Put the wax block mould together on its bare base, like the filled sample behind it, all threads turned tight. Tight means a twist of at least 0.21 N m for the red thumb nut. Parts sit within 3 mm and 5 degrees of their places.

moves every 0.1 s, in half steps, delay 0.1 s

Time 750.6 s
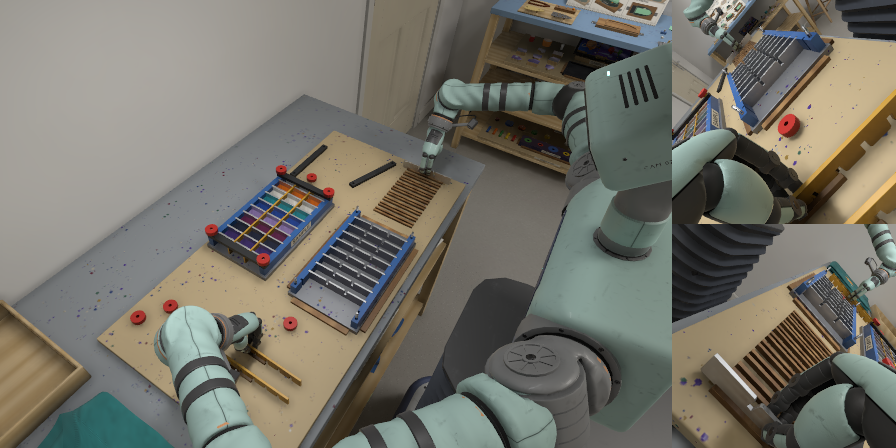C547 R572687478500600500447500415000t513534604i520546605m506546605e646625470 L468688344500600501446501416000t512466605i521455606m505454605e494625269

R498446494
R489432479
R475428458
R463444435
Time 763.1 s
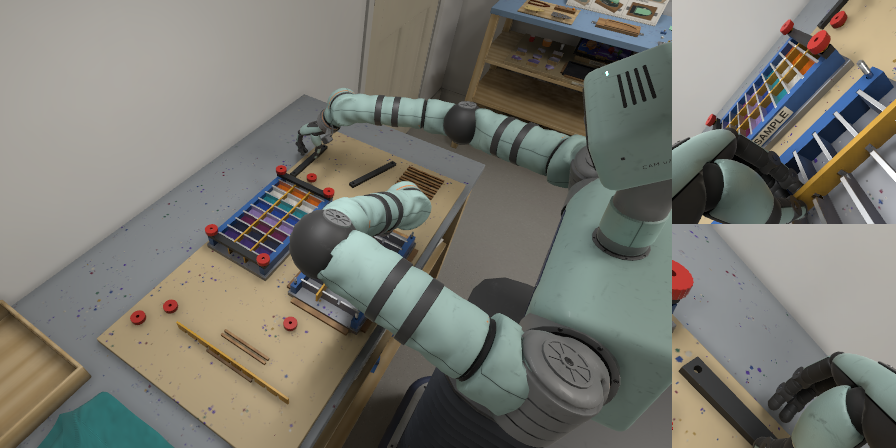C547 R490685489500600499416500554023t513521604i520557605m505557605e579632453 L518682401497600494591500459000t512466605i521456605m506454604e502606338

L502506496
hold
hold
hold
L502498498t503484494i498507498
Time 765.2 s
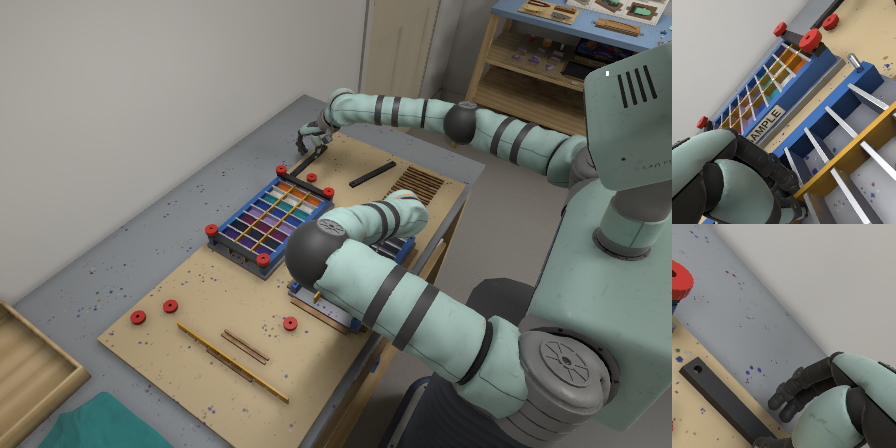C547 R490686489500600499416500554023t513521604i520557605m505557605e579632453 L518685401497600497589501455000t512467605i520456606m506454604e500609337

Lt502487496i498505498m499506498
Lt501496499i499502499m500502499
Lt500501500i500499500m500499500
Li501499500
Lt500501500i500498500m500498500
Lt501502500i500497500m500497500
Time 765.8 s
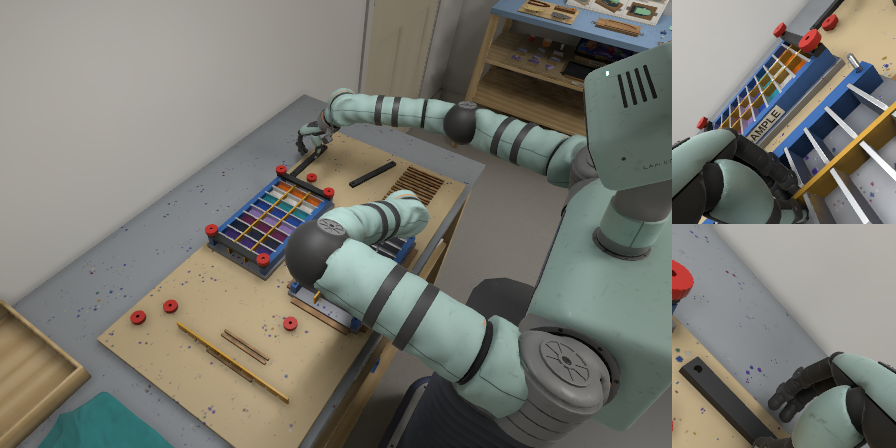C547 R490686489500600499416500554023t513521604i520557605m505557605e579632453 L518685401497600497589501455002t512469605i520455606m506453605e500609337

Lt501505499i501492500m500494500
Lt501504499i500492499m500493500
Lt500502500i500493500m500493501
Lm499494501
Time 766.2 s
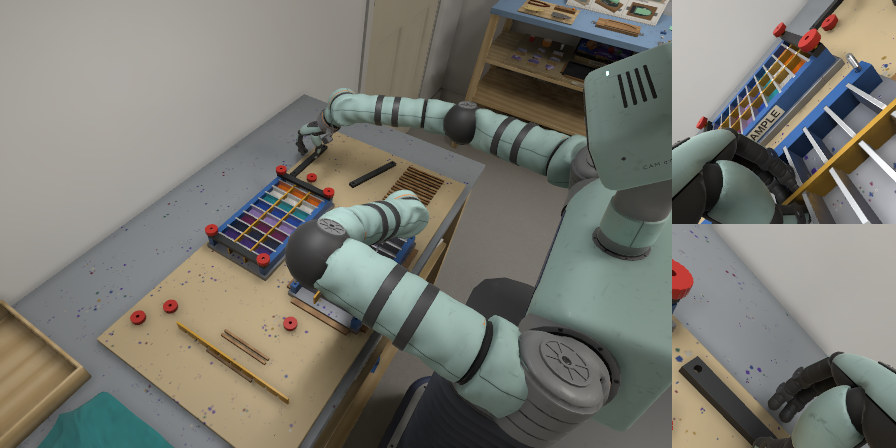C547 R490686489500600499416500554023t513521604i520557605m505557605e579632453 L518685401497600497589501455012t513473604i520449605m506448604e500609337

Lm499496501
Lm499497501
hold
Li501500500m500498501
Lm500499501
R502498496 L498494496i500501500
R502508496 L496472494500502500500
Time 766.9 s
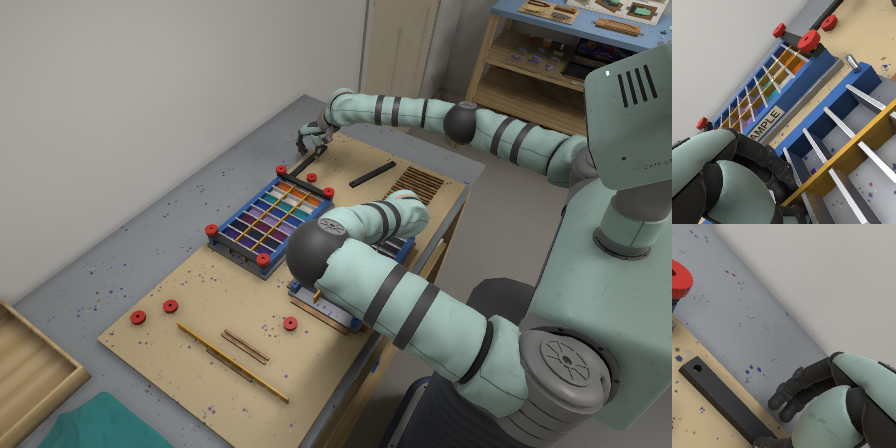C547 R490686489500600499416500554023t513521604i520557605m505557605e579632453 L518685401497600497589501455014t512473605i520447605m506445605e500609337

R502518494 L493448487500508500500i500501501m499500501
R504518494 L480448471502518500500i500501500
R504512494 L469462456502528498500m500503500
R502504494 L464480449500534498500i500501500m501504499
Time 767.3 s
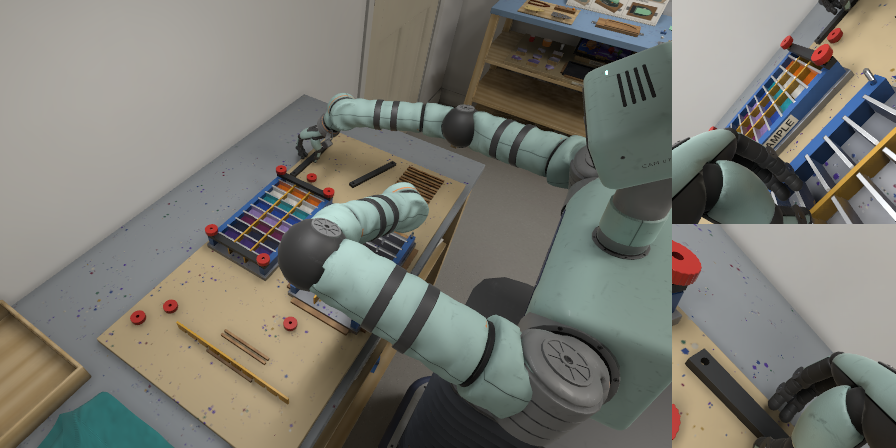C547 R490690489500600499416501554023t513521604i520557605m505557605e579635452 L514676397497600498584501446014t512473605i520448605m505445606e495604325

L462494449498534500500
L463500451498534500500m500502499
L463502453500534498500
L463502451500534498500
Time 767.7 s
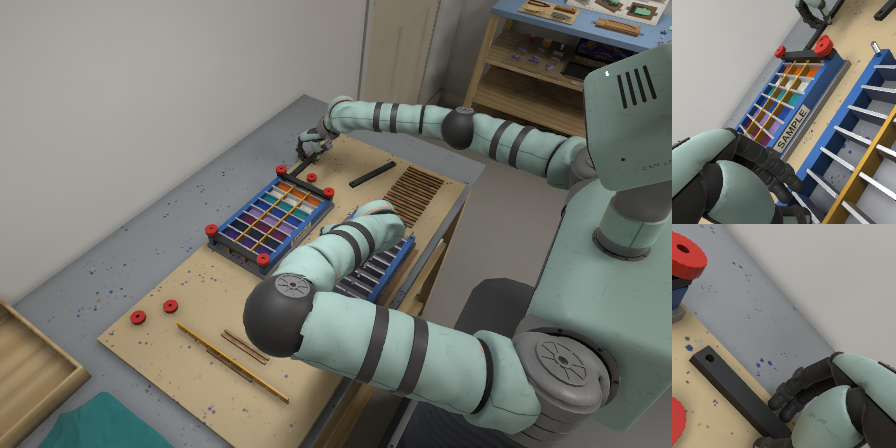C547 R490690489500600499416500554023t513521604i520557605m505557605e578635452 L506675386497600498567501426012t512473605i520449606m506449605e490607304

L463502451500534500500
L463502451500534500500
L463502451500534500500
L463502453500536500500
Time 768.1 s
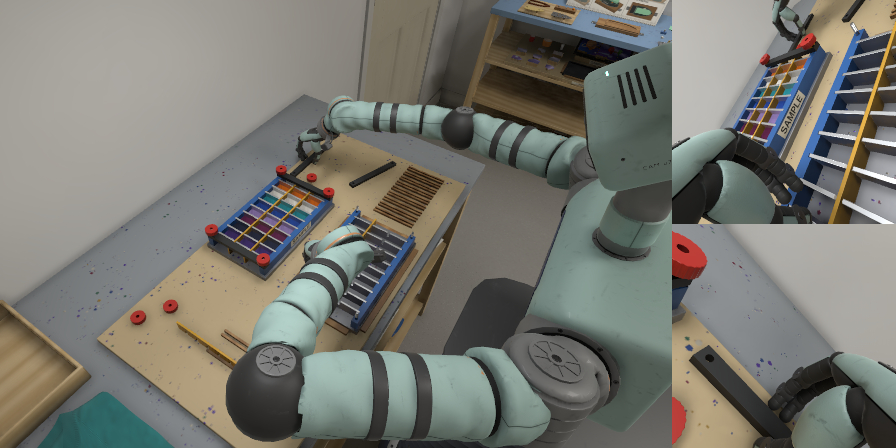C547 R490690489500600499416500554023t513521604i520557605m505557605e578635452 L496676375497600499543501409011t512473605i520449606m505449605e490608285

L463502453498536498500
L463502451498534498500
R504498498 L463500451500534500500
L463502453500534500500
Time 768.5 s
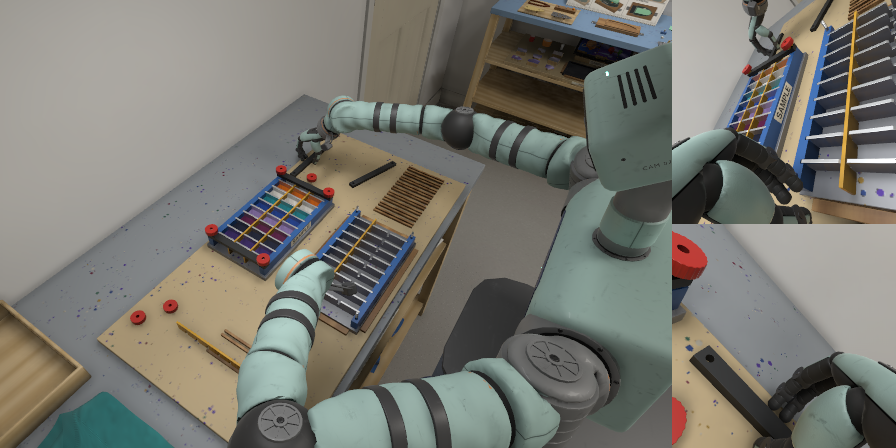C547 R490690489500600499416500554023t513521604i520557605m505557605e578635452 L488677366498600500520500402011t512473605i520449606m505449605e494605273

L463502453500536500500
L463502453498536500500
L463500453498536500500
L465502453500536500500
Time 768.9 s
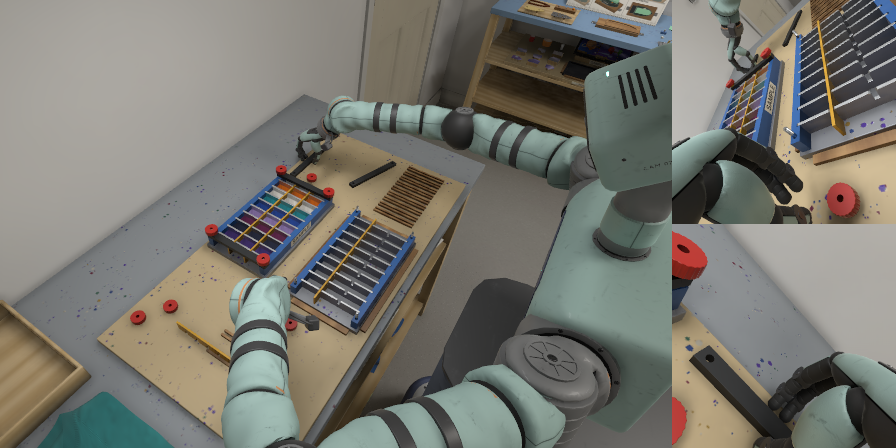C547 R490691489500600499416500554023t513521604i520557605m505557605e578635452 L479678355499600500494500400011t512473605i520449606m505449605e496608266

L465502453500536500500
L465500453500536500500
Ri499500500 L467500456500534500500
L465502455500534500500
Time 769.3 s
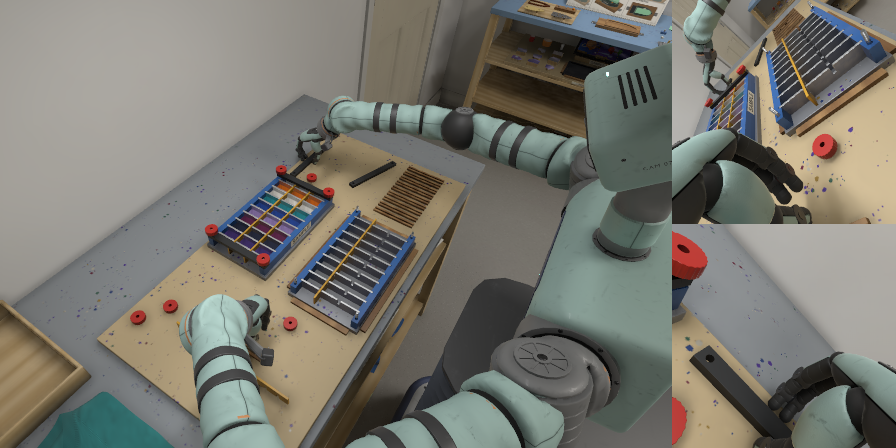C547 R490691489500600500416500554023t513521604i520557605m505557605e578635452 L470679345499600501468501405011t512473605i520449606m505449605e497613264

L465504455500534500500e489514519
L474512464498526500500e491514517
L484518477498516500500e491524515
Ri501501500 L493514489498508500500
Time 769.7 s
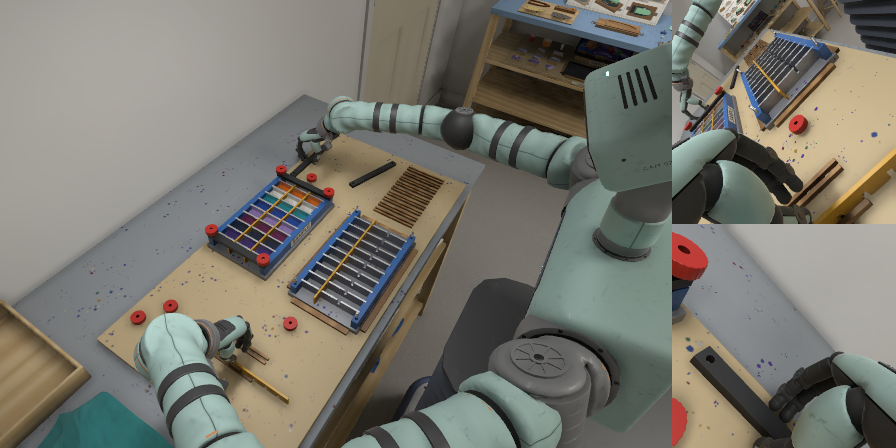C547 R489691489500600500416500554023t513521604i519557605m505557605e578635452 L463682336500600501448501415011t512473605i520449606m505449605e495616266

hold
hold
hold
hold
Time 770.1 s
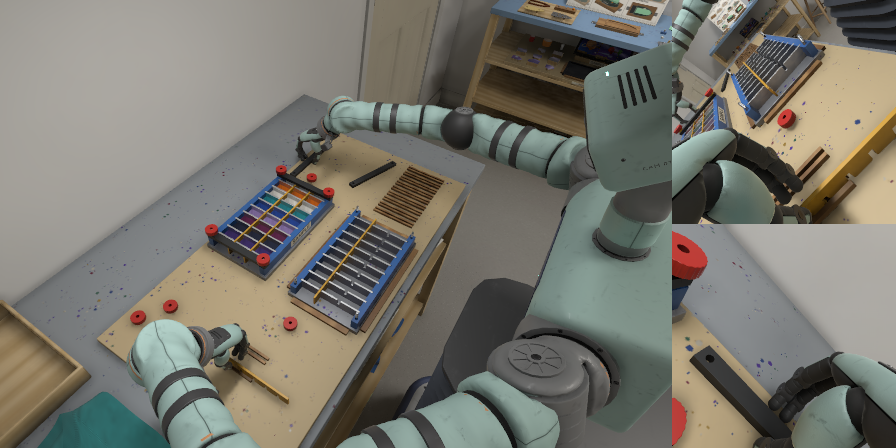C547 R490691489500600500416500554023t513521604i520557605m505557605e578635452 L463683335500600501446500416011t512473605i520449606m505449605e495617266

hold
L504496502
R506498500
hold
Ri500500501
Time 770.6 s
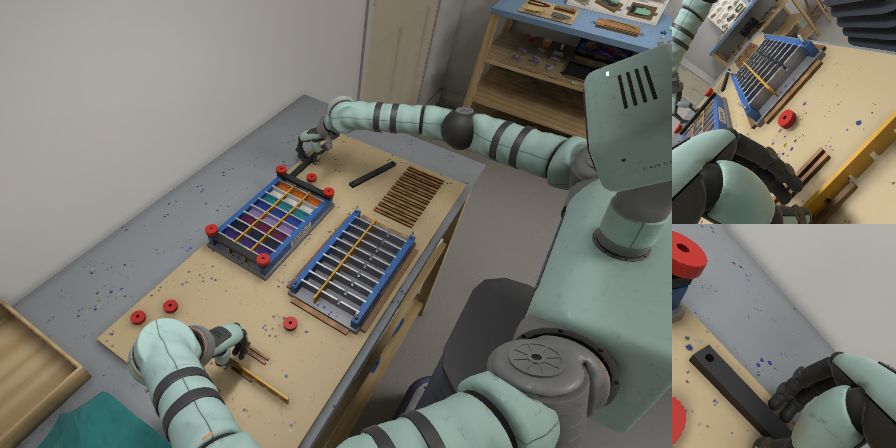C547 R490690489500600500416500554023t513521604i520557606m505557605e578635452 L463683336500600501446500416011t512473605i520449606m505449605e495617266

Rm500501501
Rt500502500i500498500m500498500
Rt500504501i500493500m500495500
Rm500494500
Rt500504500i499493499m500495500
Rt500506500i499492499m500495500
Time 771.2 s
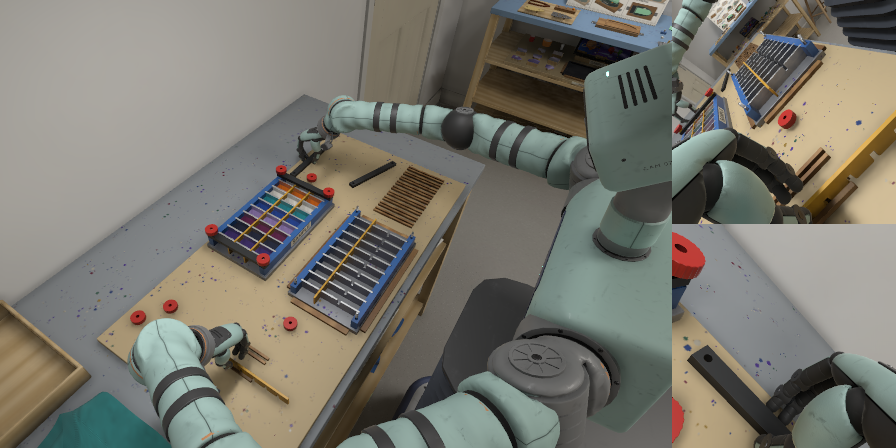C547 R490690489500600500416500554016t513525605i521553606m505552606e578635452 L463683336500600500446500416011t512473605i520449606m505449605e495617266

Rt500501500i500493500m500499500
Rt500505499i500497499m500498499
Rt500507497m500498498
Rt500508497i499498498
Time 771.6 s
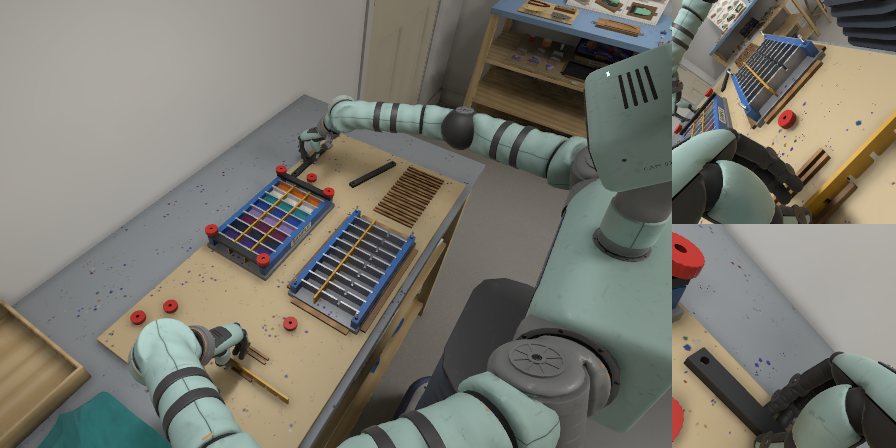C547 R490690489500600500416500554013t513525605i521550606m505551605e578635452 L463683336500600500446500416011t512473605i520449606m505449605e495617266

Rt501509498i499495499m500496499
Rm500495499
hold
hold
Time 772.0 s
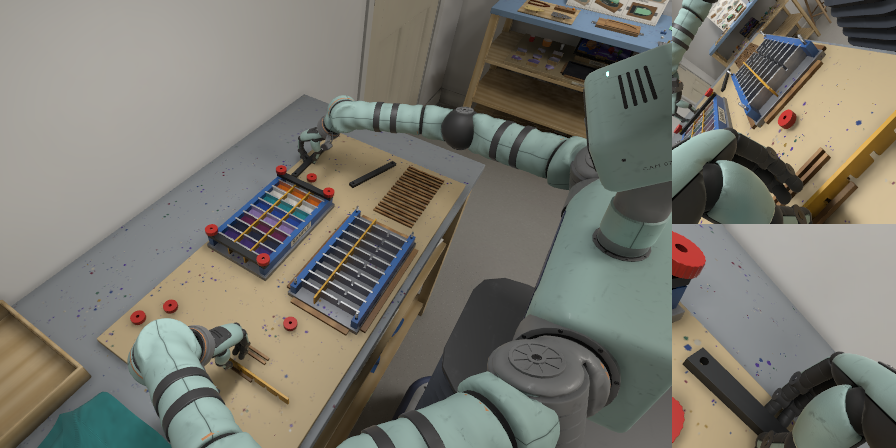C547 R490690489500600500416500554012t513526605i521550606m506550606e578635452 L463683336500600501446500416011t512473605i520449606m505449605e495617266

L502508500
L502520500500502500500e498526506
L502520500e500528502
L502514500e498516506
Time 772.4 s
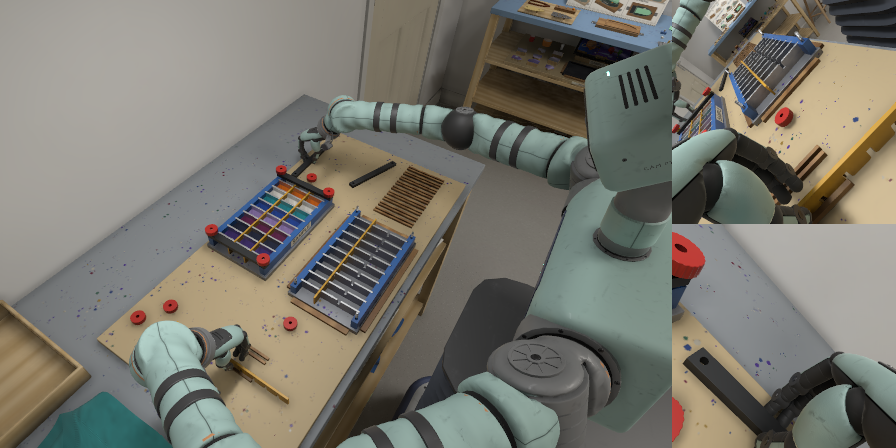C547 R490690489500600500416500554012t513525605i521550606m506550606e578635452 L463687336500600501445501416011t512473605i520449606m505449605e495621266

hold
hold
L504498500
hold
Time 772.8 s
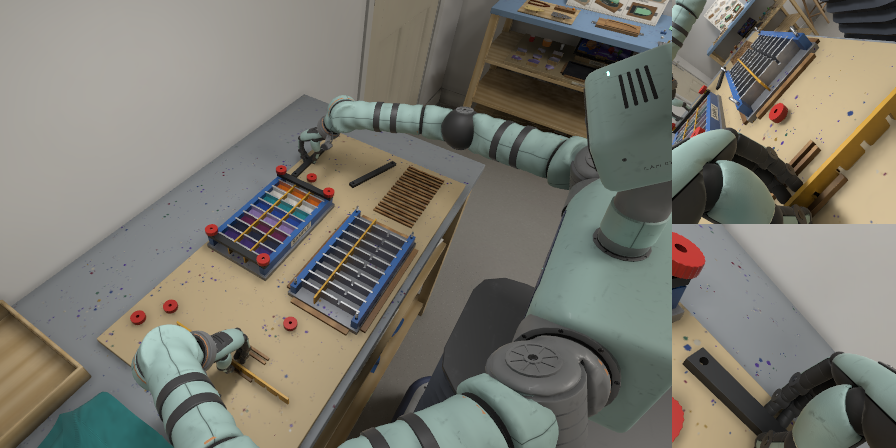C547 R490690489500600500416500554012t513525605i521550606m506550606e578635452 L463688336500600501445501416011t512473605i520449606m505449605e495621267

Lt500495499i500504499m500502500
Lt500493499i500506499m500505500
Li500506500
Lt500496500i500504500m500505500
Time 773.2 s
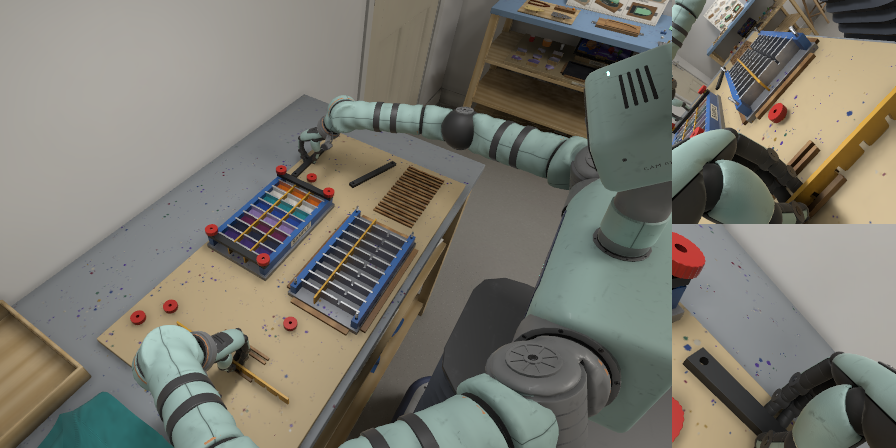C547 R490690489500600500416500554012t513525605i521550606m506550606e578635452 L463688336500600501445501416002t513468604i520453605m505453605e495621267

Lt500501500i500499500m500505500
Lt500499499i499502499m500500499
Lt501492497i499504498m500502498
Lt502486495i498507498m499504497
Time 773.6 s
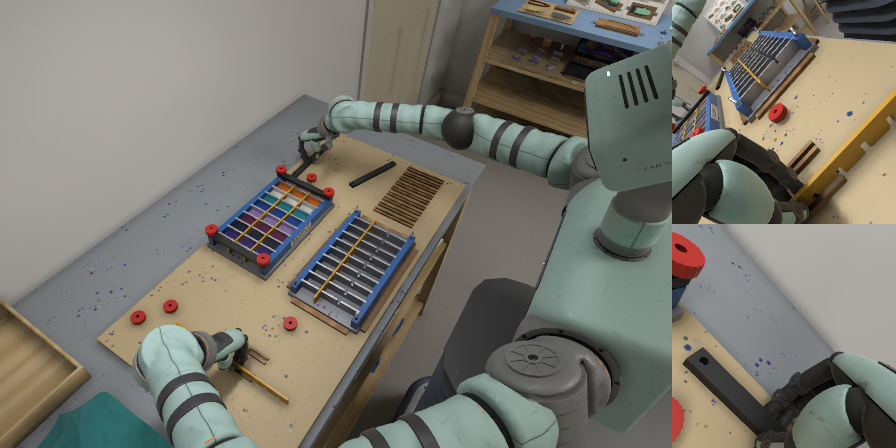C547 R490690489500600500416500554012t513525605i521550606m506550606e578635452 L463688336500600501445501416001t513468604i520454605m505454605e495621267

Lt502484494i498508497m499506497
hold
Lt501486495
Lm500506497
hold
L502494500
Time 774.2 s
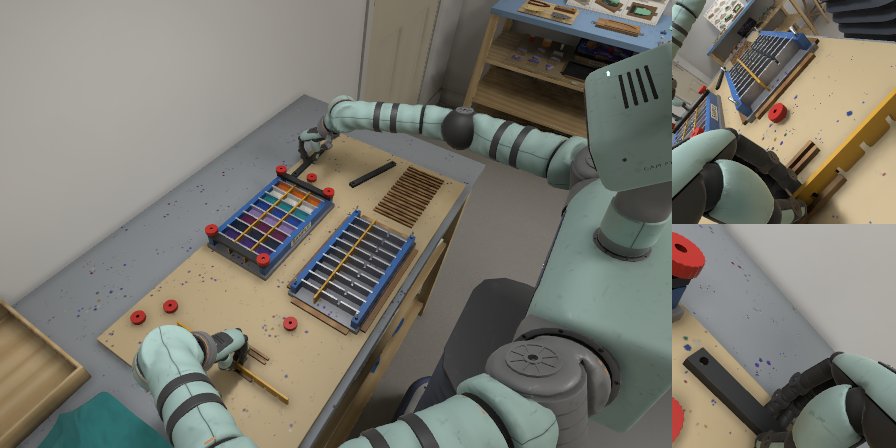C547 R490690489500600500416500554012t513525605i521550606m506550606e578635452 L463688336500600501445501416000t512466604i520455605m505454605e495621267

L502488500
Rt502509498i499495498 L502478502
L504456504500498502500
L510436507502494502500
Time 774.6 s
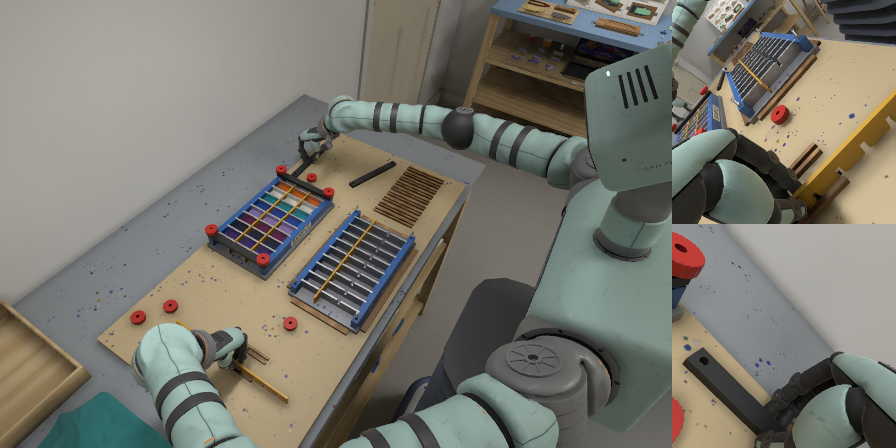C547 R490690489500600500416500554012t513525605i521550606m506550606e578635452 L463685336500600500446500416000t512466604i520455605m505454605e495619266

L527428520500484500500
L541434537500474500500
L549456544500468502500
L553478546500466502500
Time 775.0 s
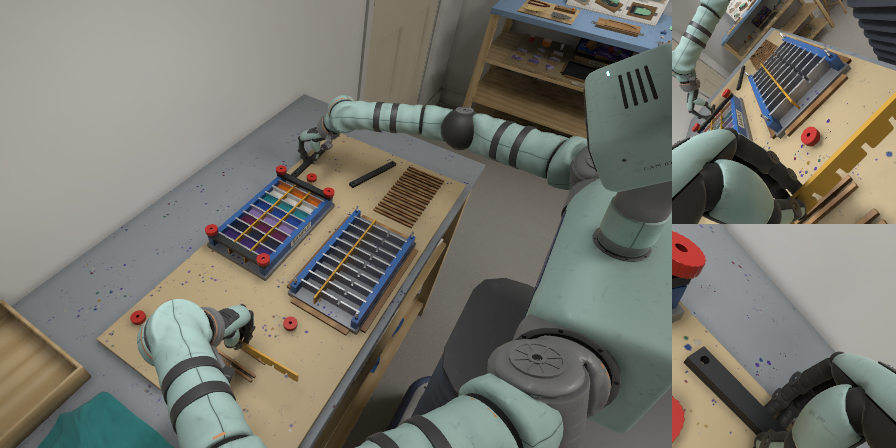C547 R490690489500600500416500554012t513525605i521550606m506550606e578635452 L469671341499600500459500409000t512466604i520455605m505454605e498611261

L553492548500464500500e502480500
L551498548500464500500e497480510
L553498548500464502500
L553498546500464502500
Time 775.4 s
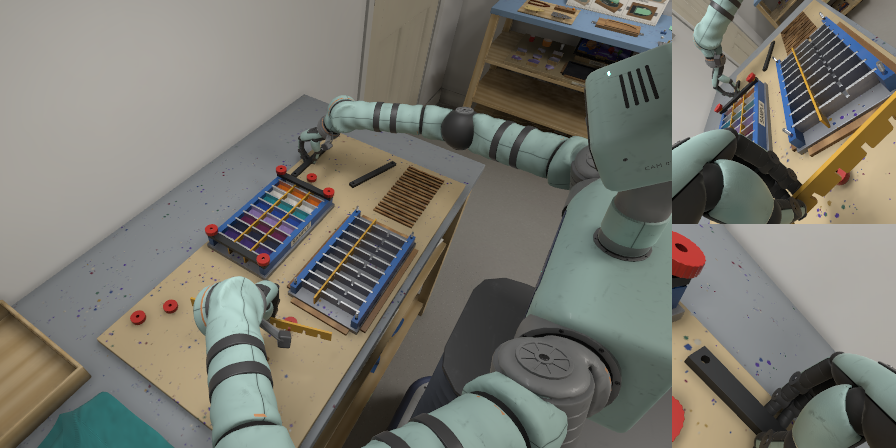C547 R490690489500600500416500554012t514525605i521550606m506550605e578635451 L480670352498600499485498401000t512466604i520455605m505454605e498607263

L553498546502466500500
L553498548502466500500
L553498548500464502500
L553498548500464502500
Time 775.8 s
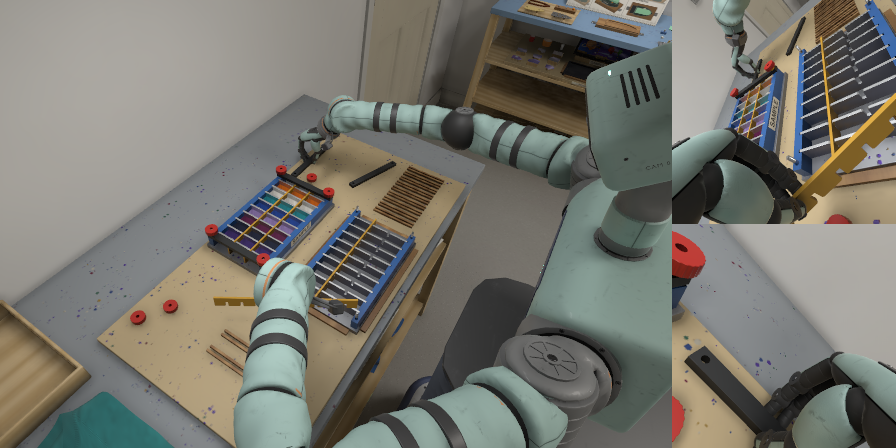C547 R490690489500600500416500554012t514525605i521550606m506550605e578635451 L492670362497600498511499401000t512466604i519455605m505454605e495605270

L553498548500464500500
L551498548500462500500
L551496548502462502500
L553496546502464502500
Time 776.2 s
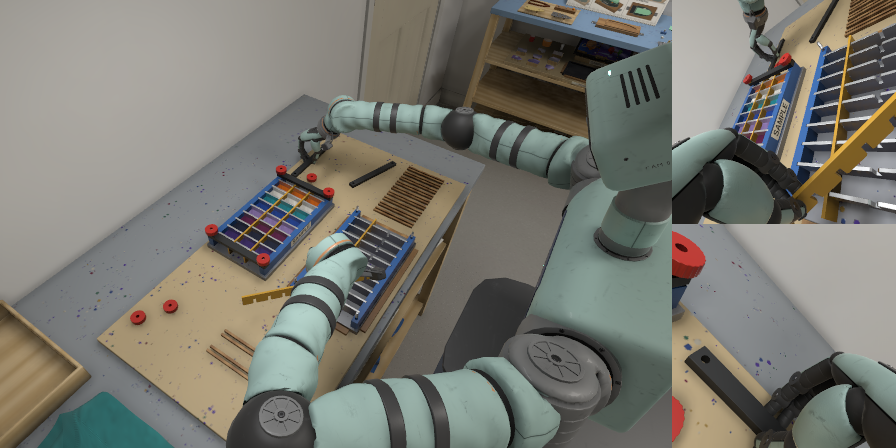C547 R490690489500600499416500554012t514525605i521550606m506550605e578635451 L503671372497600497538498408000t512466604i519455605m505454605e490606286

L553498546500464502500
L553500548500464502500e502486612
L553498548500464502500e512484615
L553498546500464500500e522484612
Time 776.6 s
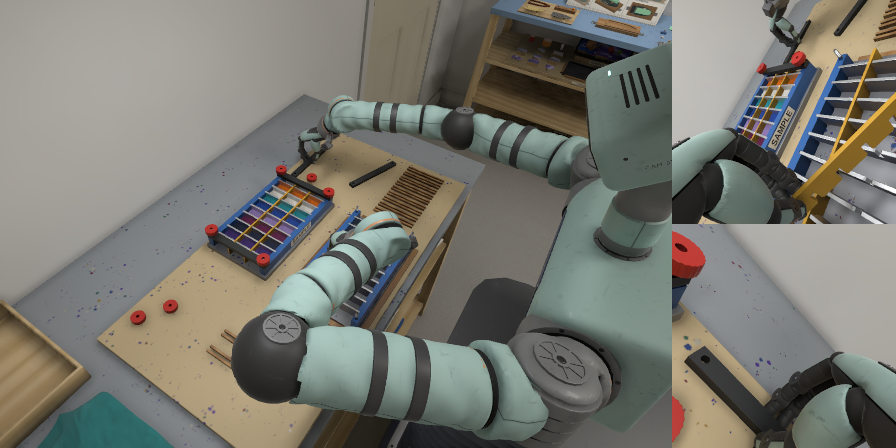C547 R490690489500600499416500554012t514525605i521550606m506550605e578635451 L516671384496600495565499424000t512466604i519455605m505454605e491604310

L551498546500464500500
L549500544500466502500
L540508535502472502500
L526516524502480500500
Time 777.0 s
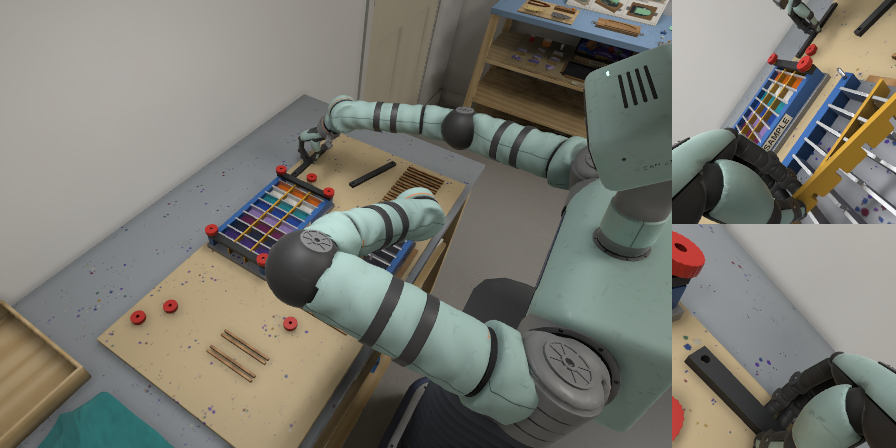C547 R490690489500600499416500554012t514525605i521550606m506550605e578635452 L525672392496600494580500440000t512466604i519455605m505454605e499600331

L515512511500490500500
hold
hold
hold
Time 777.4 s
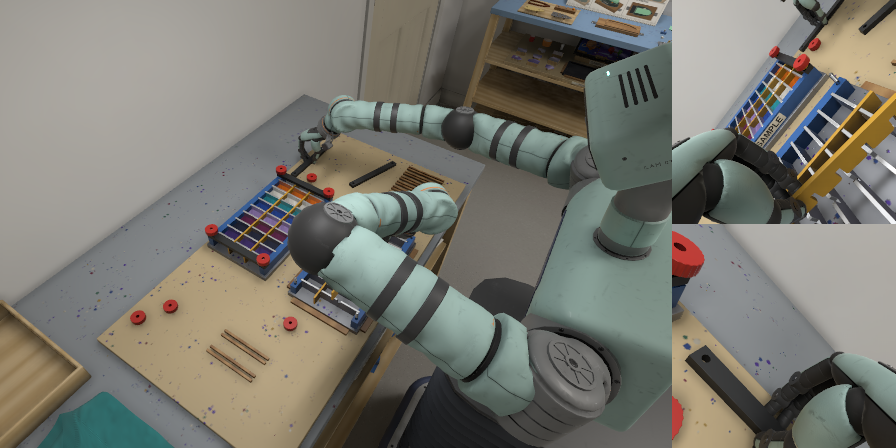C547 R490690489500600499416500554012t514525605i521550606m506550605e578635452 L528674395496600494584500446000t512466604i519455605m505454605e501600335

hold
hold
L500498498
L498498496
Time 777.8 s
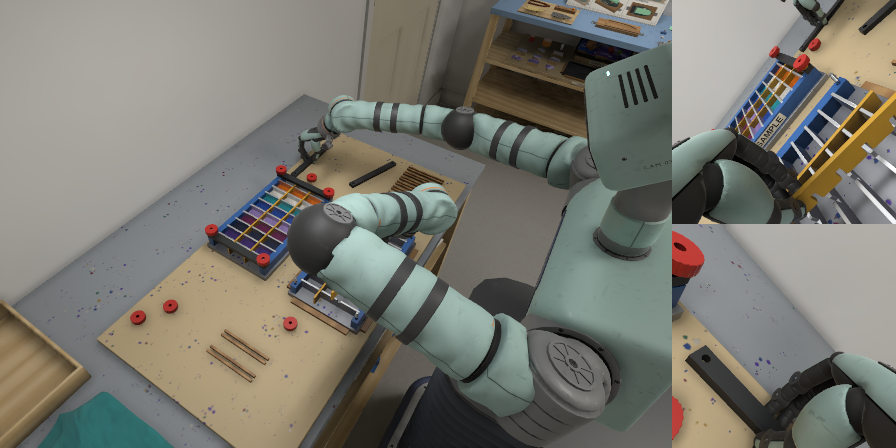C547 R490690489500600499416500554012t514525605i521550606m506550605e578635452 L528674394496600494584500446000t512466604i519455605m505454605e501600335

hold
hold
hold
L502500498504498500500
L502502500508496501500
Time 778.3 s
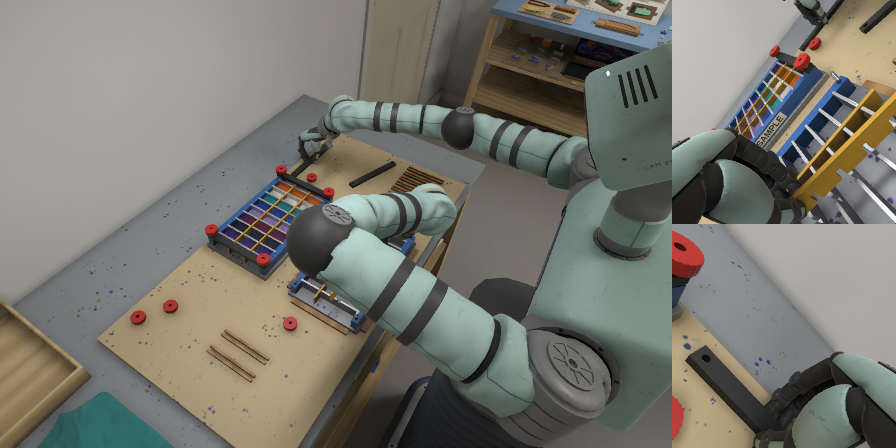C547 R490690489500600499416500554012t514525605i521550606m506550605e578635452 L527674394496600495584500446000t512466604i519455605m505454605e501600335

L502502500510494501500
L502504498508494501500
L500512498
L500520498502500500500
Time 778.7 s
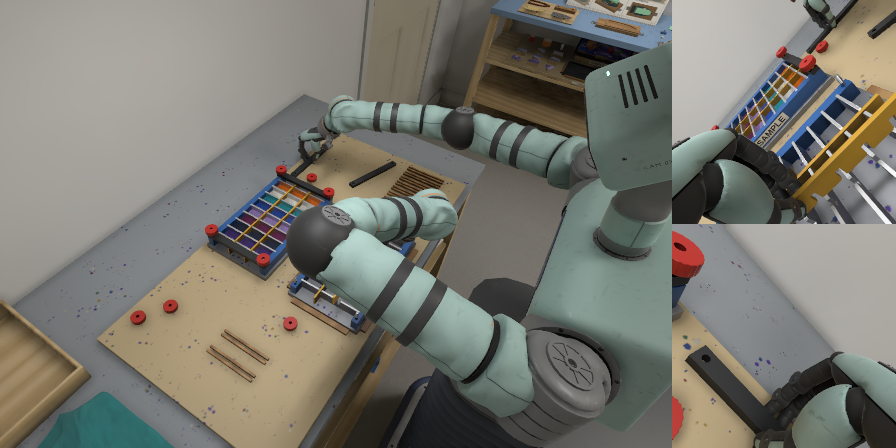C547 R490690489500600499416500554012t514525605i521550606m506550605e578635452 L528676395496600500586504449000t512466604i519455605m505454605e501602335

L502520498
Rt500509498m499497500 L502518498
L500514498
L500510498
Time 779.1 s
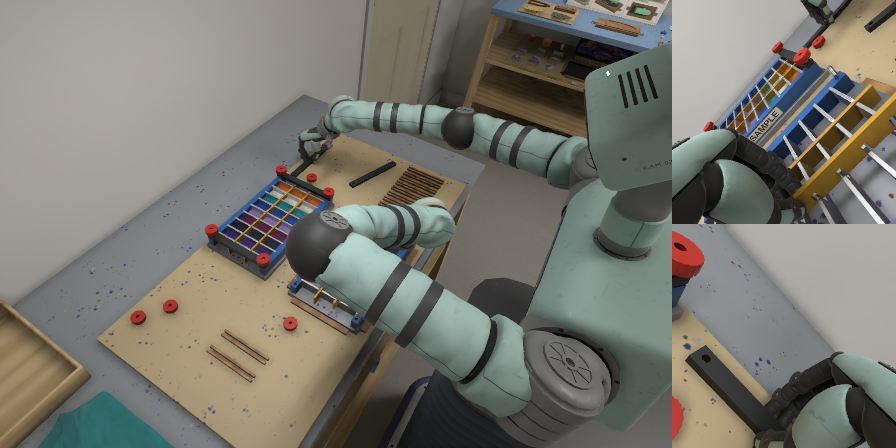C547 R490690489500600499416500554012t514525605i521550606m505550606e578635452 L528681395496600501586504449000t512466604i519455605m505454605e500606336

L500508498
L502508500
L502504500
hold
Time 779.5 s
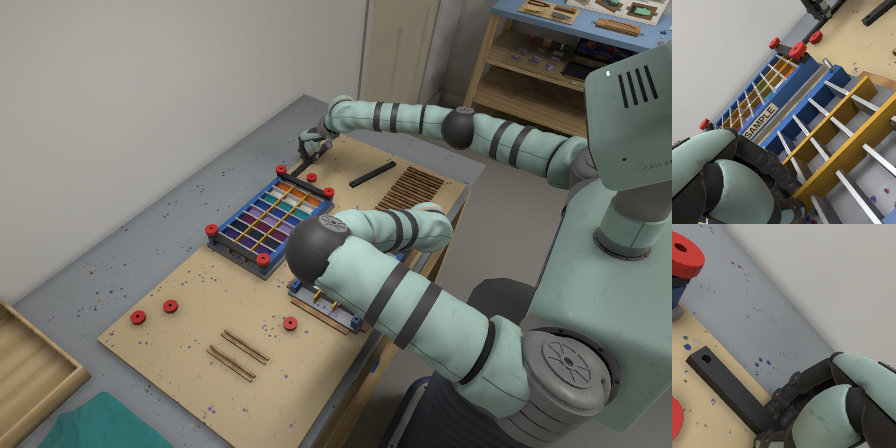C547 R490690489500600500416500554012t514525605i521550606m505550606e578635452 L528683395496600501586504449000t512466604i519455605m505454605e500607337

hold
L502504498
L502510498498500502500
L502508500
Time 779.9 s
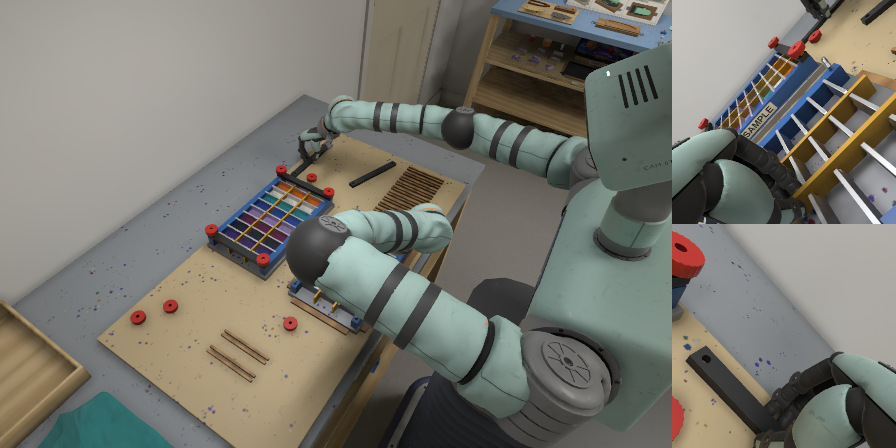C547 R490690489500600500416500554012t514525605i521550606m505550606e578635452 L528685394496600500586504449000t512466604i519455605m505454605e501608337

L500500500
hold
hold
Lt502490496i499506498m500504498
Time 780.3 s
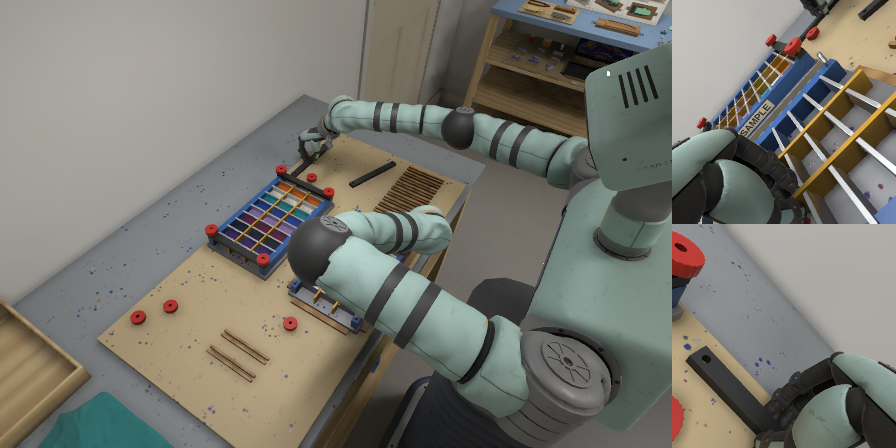C547 R490690489500600500416500554012t514525605i521550606m505550606e578635452 L527685395495600500586504449001t512468604i520455605m506454605e501608338

Lt501497499i500502499m500502499
Lt500501500i500499500m500499500
Lt500501500i500498500
Lt500501500i500498500m500498500
Lt500502500i500497500m500497500
Lt500503500i500496500m500496500
Li500496500
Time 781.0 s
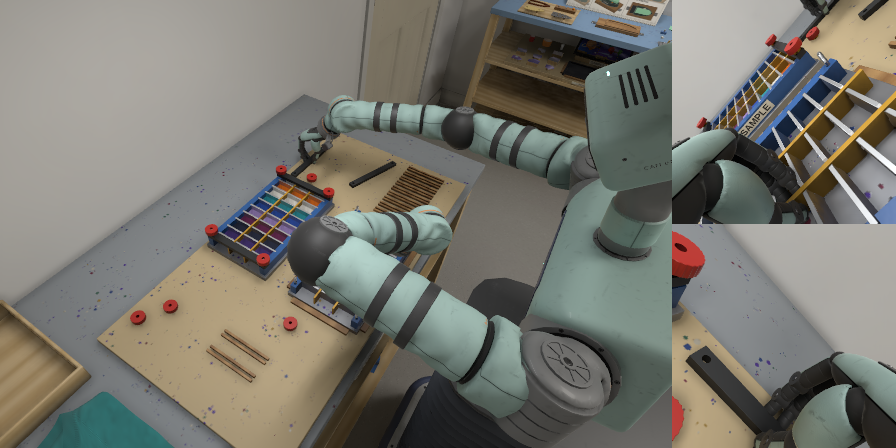C547 R490690489500600500416500554012t514525605i521550606m505550606e578635452 L528685395495600500586504449006t512470604i519452605m506451605e501608338

Lt500501500m500497500
Li500497501
Rt499509497i499496499m500497498
hold
Lm500501500
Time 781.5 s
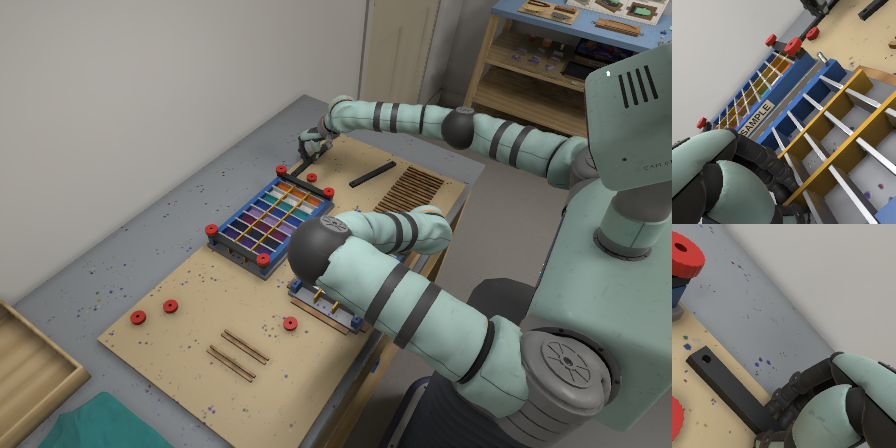C547 R490690489500600500416500554012t513525605i521550606m505550606e578635452 L528685395495600500586504449010t512471604i519449605m506448605e501608338

hold
Li501500500
L500492498t500503500i500497500m500498500
R504498496 L498466498t500509500i501491499m500492500
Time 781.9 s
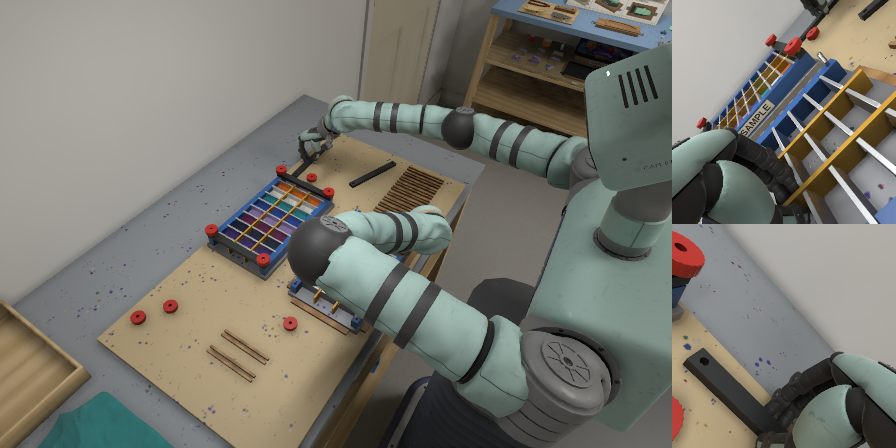C547 R490690489500600499416500554012t512525605i521550606m505550606e578635452 L527685395495600500586504449010t512471604i520449606m506449605e501608337

R504496496 L490440495t500513500i500484499m500486500
R504494496t501509498 L463432485i500490500
R502492496 L434440475500500498500t501506500i500496500m500495500
R502486496 L414468468
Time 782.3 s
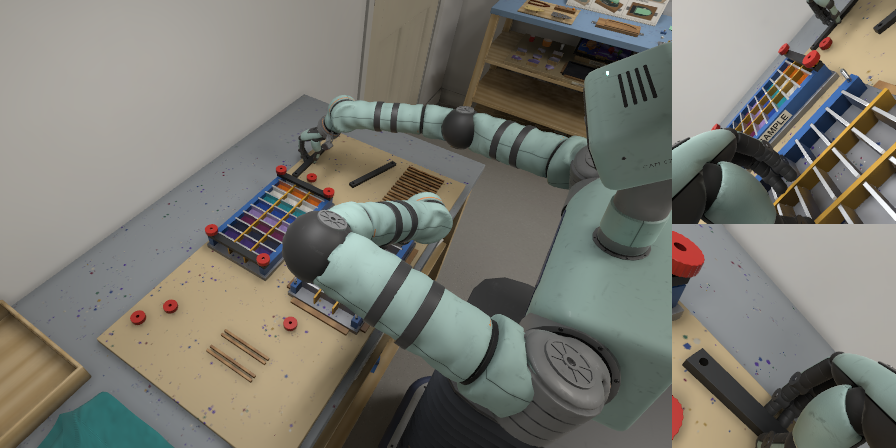C547 R490690489500600499416500554012t512525605i521550606m505550606e579635452 L521673393495600500586504449035t512483604i520435605m506436605e497599327

R502478494 L404494465i500501500
R505456492 L400504465500502500500t500501500
R509434489500496500500e513466517 L400508465
R522428473500484500500e530464532 L400508465500500500500
